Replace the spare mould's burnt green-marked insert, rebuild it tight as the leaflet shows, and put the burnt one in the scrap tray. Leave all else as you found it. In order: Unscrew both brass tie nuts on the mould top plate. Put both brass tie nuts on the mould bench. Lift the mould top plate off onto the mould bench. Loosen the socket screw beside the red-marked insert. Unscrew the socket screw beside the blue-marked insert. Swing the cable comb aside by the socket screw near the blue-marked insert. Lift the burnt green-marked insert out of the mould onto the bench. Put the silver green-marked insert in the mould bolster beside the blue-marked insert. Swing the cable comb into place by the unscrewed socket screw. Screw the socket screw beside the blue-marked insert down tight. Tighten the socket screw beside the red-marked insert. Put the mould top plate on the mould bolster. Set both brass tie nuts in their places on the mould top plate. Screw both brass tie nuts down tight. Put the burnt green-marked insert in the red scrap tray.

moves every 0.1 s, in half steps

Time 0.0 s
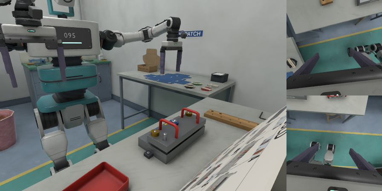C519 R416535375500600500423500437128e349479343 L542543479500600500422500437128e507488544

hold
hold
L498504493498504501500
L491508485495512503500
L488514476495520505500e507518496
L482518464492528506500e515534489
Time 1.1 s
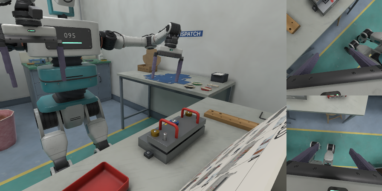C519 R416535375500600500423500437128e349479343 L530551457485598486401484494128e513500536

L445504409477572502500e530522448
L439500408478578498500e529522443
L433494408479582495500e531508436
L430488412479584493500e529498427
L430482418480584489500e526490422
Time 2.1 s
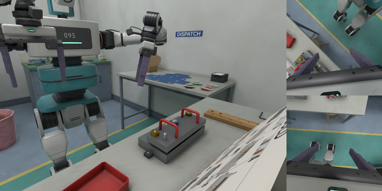C519 R416535375500600500423500437128e349479342 L495544418481598491495508600128e526493498

L466486479497564481500e495444449
L475490485501558482500e493450457
L484490490503550482500e489450462
L489492493502542484500e487450472
L492494498503534486500e488460481
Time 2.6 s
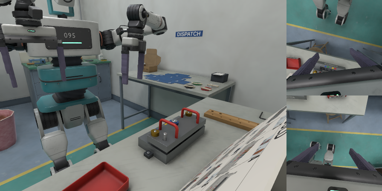C519 R416535375500600500423500437128e349479342 L490542415495600498544504590128e523478486

L498494500502526490500e489470485
L500496500502518492500
L500498500501508496500
hold
L500500500500500500500
L500500500
hold
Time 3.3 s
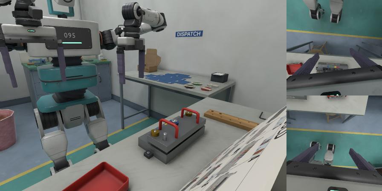C519 R416535375500600500423500437128e349479342 L490541415500600500554500584128e521474483

hold
B499500505
B498500514
B497500525
B496500535
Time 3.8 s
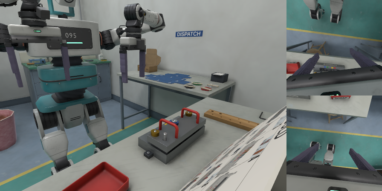C519 R419535376500600500425500434128e353479341 L491541419500600500551500586128e520474489

R502500500 L501500502 B495500544
B493500552
B492499559
B492499565
R500500500 B492499571
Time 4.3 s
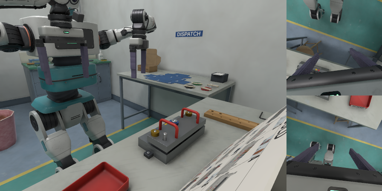C519 R434535386500600500440500420128e377479338 L496541443500600500532500595128e510474517

B491500575
B490500577
L500498502 B490499578
B490499579
R500500500 L500500500 B490499577
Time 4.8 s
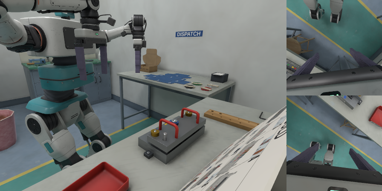C519 R453535407500600500470500405128e412479343 L493541482500600500499500600128e485474553

B491499574
B492499570
L500500498 B492500565
B493500558
B494500550
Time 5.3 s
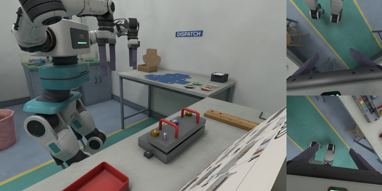C519 R463535427500600500494500400128e440479355 L483541509500600500474500597128e456474577

B495500542
R500500498 L500500498e499492496 B496500533
B497500523
R500500498 B498500513
R499500498 L501500496 B500500503
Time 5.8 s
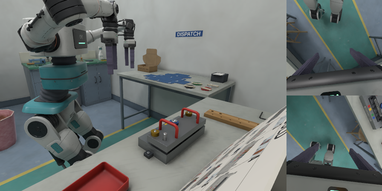C519 R465535435500600500504500400128e450479362 L477541518500600500465500594128e441473585

B506500491
B514500477
B522499464
R502502499 B529499453
L502500499 B535498444
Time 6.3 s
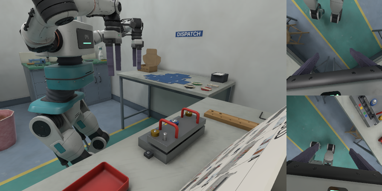C519 R470535424500600500491500400128e447479355 L493541505500600500477500597128e462473577

L502500499 B539498436
B542497430
R500500498 B545497427
L500500498500502500500 B546497426
B544497427
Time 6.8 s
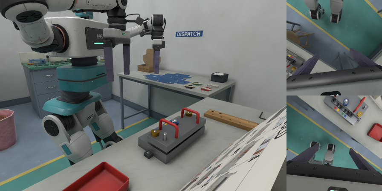C519 R478535399500600500464500407128e437480339 L522541470500600500505500600128e510473549

R498500500 B542497430
B538497437
B533498445
B527499455
R500500502 B520499467
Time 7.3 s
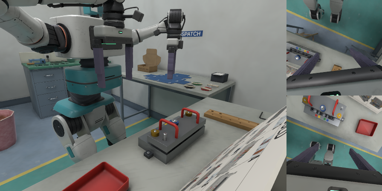C519 R478535378500600500445500416128e425480328 L537541438500600500527500596128e544473515

L499500504 B513500479
hold
R501498502 L499500504500498500500
hold
hold
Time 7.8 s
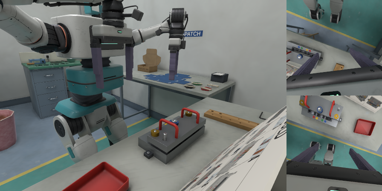C519 R478535376500600500443500418128e424480326 L538541435500600500528500596128e549473510

hold
hold
hold
R507506496500530500460 L507508473500494500460
R517510490500562500460 L515518442500486500460
R525514484500580500460 L520526423500480500460
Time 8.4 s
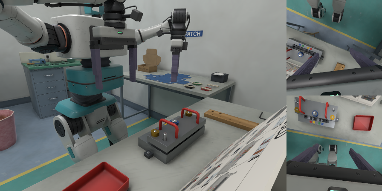C519 R480536376500600500431500428128e424479326 L539542431500600500525500597128e550474503

R527516484500590500500e507492504 L522528413500478500500
R529516485500596500500e507490504 L523530409498476500500
R529516485500596498500e507494504 L523530409499476498460
R527516484500596498500e507498504 L523530409499476498460
R527516484500598500460e509494504 L523530411498478500460
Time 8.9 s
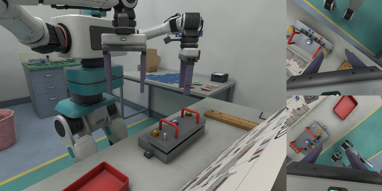C519 R488540370500600500401500516088e427478327 L546551405499600501501499600088e548477479

R529516485500598500460 L521534427498480500460
R529516485498596500460 L515536448499484498460
R527516484498596500460 L509528473499492498460
R527516484500596498460 L502516492498498500472
R527516484500596498480
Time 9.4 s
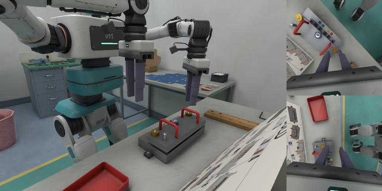C519 R495545366500600500454500589036e430477329 L549559393499600501490499599034e545483467

R527516484500598500500e515490508
R529518485500598500500
R529516485498596500500
R527516484498596500500
R527516484500598498500
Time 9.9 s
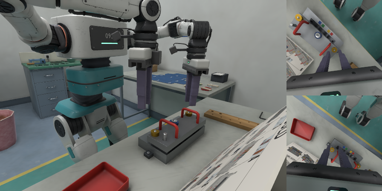C519 R502549362499600500534500594034e435476331 L549559393499600500490500599034e545483467

R527516484500598498500
R527516484500596500500e520492511
R526520486500596500500
R524522488498594500500
R517522490498584500500
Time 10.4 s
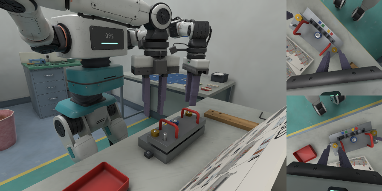C519 R510554358500600500596500529034e440476333 L549559393499600500490500599034e545483467

R510520494500568500500
R505516497500540500500
R500514498
hold
hold
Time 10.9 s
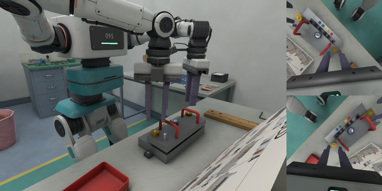C519 R511559356500600500599500488034e442477333 L549559393499600500490500599034e545483467

hold
R500516500 L500518500
R500532500 L502534500e500508498
R500536500 L501538502
R500534500 L500534500
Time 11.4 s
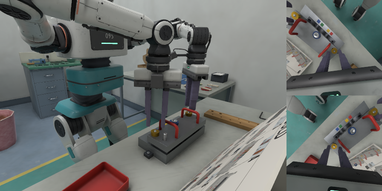C519 R511563356500600500599500488034e442479333 L549564393499600500490500599034e545485467

R500532502 L500534500
R500530500 L500530500
R500524500 L500524500
R500516500500500500466 L500518500500500498466
R500510500 L500510500
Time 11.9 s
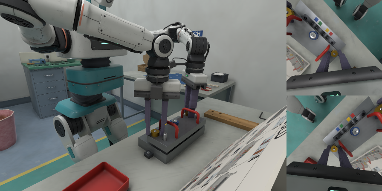C519 R511571356500600500599500488034e444483333 L549572393500600500490500599034e546489466

R500506500
L500504502
hold
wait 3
R500500500 L500502500
R500498500500494500500 L500500500500492502500
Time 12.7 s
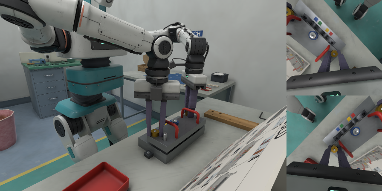C519 R511572356500600500599500488027e444483333 L549572393500600500490500599027e546489466

R500498500500456500500 L500498500500456502500
R500498500500416500500e499502498 L500498500500416500500e496488499
R500498500500398500500 L500498500500398498500
R500498500500396500500 L500498500500396500500
R500498500500396500500 L500498500500396500500e497488497
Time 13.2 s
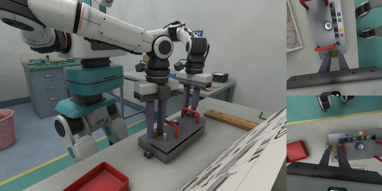C519 R511572356500600500583500556027e443485332 L549572393499600500426500568025e546487466

R500498500500396500500 L500498500500396498500
R500498500500394500500 L500498498500396498500e495488495
R500498500500394500500 L500498498500396500500
R500498500500396500500 L500498498500396500500e494484492
R500496500500396500500 L500498498500396500500
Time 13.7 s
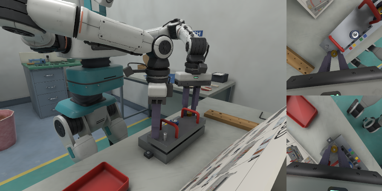C519 R511572357500600500497500600027e443487331 L549572393500600500403500476025e544484465

R500496500500396500500e500500500 L502498499500394500500
R500496498500396500500 L502498499500394500500
R500496498500396500500 L502498499500396500500e491480494
R500496498500396500500 L502496499500396500500
R500496498500396500500 L502496499500396500500
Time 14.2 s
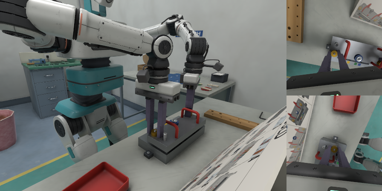C519 R511572357500600500415500553027e442489331 L548572393500600500468500405025e543480464

R500496498500396500500 L502496500500396500500
R500496498500396500500e498500500 L502496500500394500500e490480491
R500496498500396500500 L502496500500394500500
R500496498500396500500 L504496501500396500500e500498500
R500496498500396500500 L502496500500396500500
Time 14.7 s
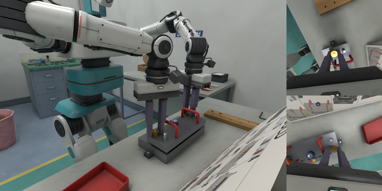C519 R511572357500600500409500458027e442490331 L548572393500600500562500421025e541477463

R500496498500394500500 L502496500500396500500
R500496498500402500510 L501496502500402500510e491484494
R500496498500438500506 L501496502500436500508
R500496498500480500500 L501496502500482500500
R500496498500534500500 L501496502500540500500
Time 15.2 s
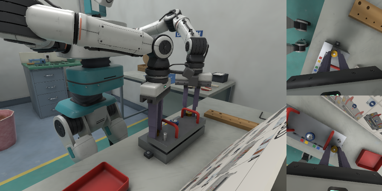C519 R511571356500600500456500410033e442491330 L549572393500600500597500476031e540475462

R500498500500578500500e500490502 L500496502500586500500e509512506
R500502500500594500500 L500502502502606500500
R500500500500596500500 L500502500502610500500e507516506
R500500500500596500500 L500502500500608500500
R500500502500596500500 L500500500500608500500
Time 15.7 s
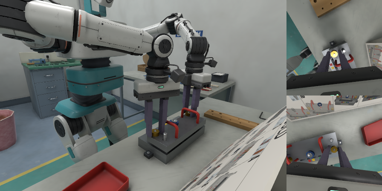C519 R511571356500600500404500472033e442490331 L549571393500600500539500408033e542479464

R500500502500596500500 L500500500500610500500e507514506
R500500500500598500500 L500500500500610500500
R500500500500598500500e503490503 L498500500500608500500
R500500500500596500500 L500500500500608500500
R500500500500596500500 L500500500500610500500e503510503
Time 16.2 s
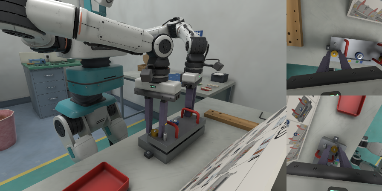C519 R511571356500600500420500560033e442488331 L549571393500600500440500420033e544483465

R500500500500596500500 L500502500500610500500
R500500500500596500500 L500500500500608500500
R500500500500596500500 L500500500500608500500e502506500
R500500500500596500500 L500500500500610498500
R500500500500598500500e500488502 L500498500500610498500
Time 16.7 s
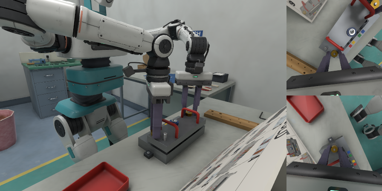C519 R511571356500600500499500600033e443487331 L549571393500600500401500511033e545486466

R500500500500598500500 L500500500500608500500
R502498500500596500500 L502500500500608500500e503512503
R500500500500596500500 L500502500500610500500
R500500500500596500500 L498500500500610500500e501506502
R500500500500596500500 L500500500500608500500
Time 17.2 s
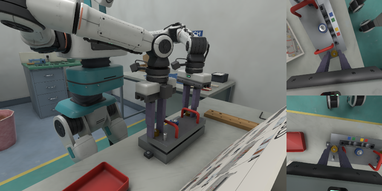C519 R511571356500600500573500568033e443485332 L549571393500600500450500587033e546489467

R500500500500596500500 L500498500500608500500e501506502
R500500500500596500500 L500500500500610500500
R500500500500596500500e503484505 L500500500500610500500e500506498
R500500500500598500500 L500500500500608500500
R500500500500598500500 L500500500500608500500
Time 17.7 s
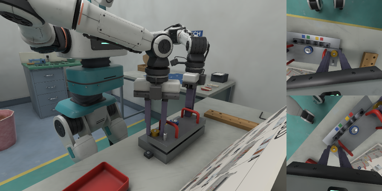C519 R511571356500600500597500474033e443482333 L549571393500600500558500582033e546491467

R500500500500596502500 L500502500500610500500e501504504
R500500500500590500467 L500500500500602500467
R500500500500558500500 L500498500500566500500
R498500500500524500500 L500500500500526500500
L502500500500506500500
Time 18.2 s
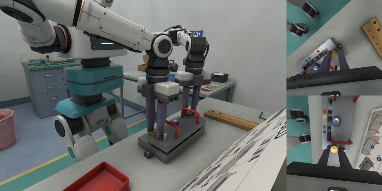C519 R511571356500600500562500422033e444480333 L549571393500600500597500523027e547493467

hold
hold
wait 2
R500500500500454500500 L500500500500454500500
R500500500500408500500 L500500500500408500500e499492498
R502500500500394500500 L502500500500392500500
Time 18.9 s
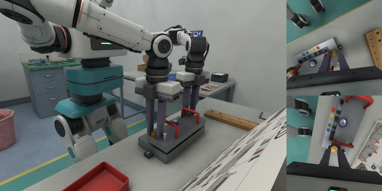C519 R511571356500600500585500447025e443481333 L549571393500600500584500554027e547492467

R502500500500392500500 L502500500500392500500e498488500
R500500500500390500500 L502500500500392500500
R500500500500390500500e497504497 L502500500500390500500
R500500500500392500500 L502500500500390500500
R500500500500392500500 L502500500500392498500
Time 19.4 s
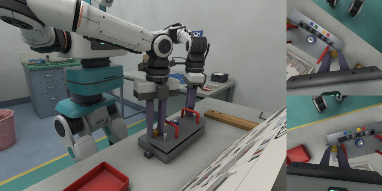C519 R511571356500600500589500545025e443484332 L549571393499600500496500600027e546490467

R500500500500392500500 L502500500500392498500e498488501
R500498500500390500500 L502500500500390500500
R500498500500390500500 L502500500500390500500e498490500
R500498500500392500500 L502500500500392500500
R500498500500392500500e498502500 L502500500500392498500e497486497
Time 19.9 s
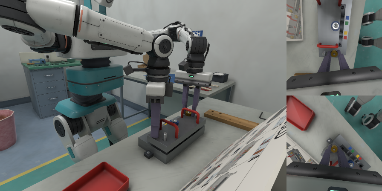C519 R511571357500600500517500599025e443487331 L549571393499600500418500557027e546488466

R500498500500390500500 L502500500500390498500
R500498498500390500500 L501500502500390500500e497486497
R500498498500392500500 L501500502500392500500
R500498498500392500500 L501500502502392500500
R500498498500392498500 L500500502502390500500e494486492
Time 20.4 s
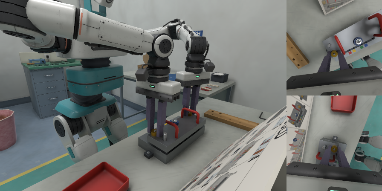C519 R511571357500600500417500556025e442489331 L549571393500600500414500449027e545485466

R500498498500390498500 L500500502500390500500
R500498498500390500500e500500500 L500500502500392500500
R500498498500392500500 L500500500500392500500
R500498498500392500500 L500500500500390500500e492482492
R500498498500392500500 L500500500500390500500
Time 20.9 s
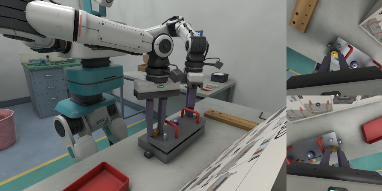C519 R511571357500600500405500467025e442490331 L549571393500600500490500401027e543480464

R500498498500390498500 L500500500500392500500
R500498498500390498500 L500500500500392500500e491484494
R500498498500392500500 L500500500500392500500
R502498499500392500500e500498500 L500500500500390500500e490482491
R502498499500398498510 L500500500500398500510
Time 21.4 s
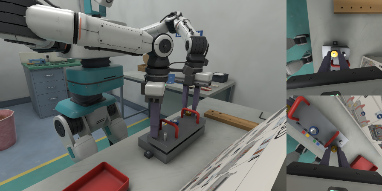C519 R511571357500600500490500400025e442491330 L549571393500600500586500449027e541476462

R502498499500434498508 L500500500500434500506
R502498499500480500500 L500500500500480500500
R500500500500538500500 L500500500500540500500e501502502
R500502502500586500500 L500500500500586500500
R498500501500606500500 L500500500500606500500
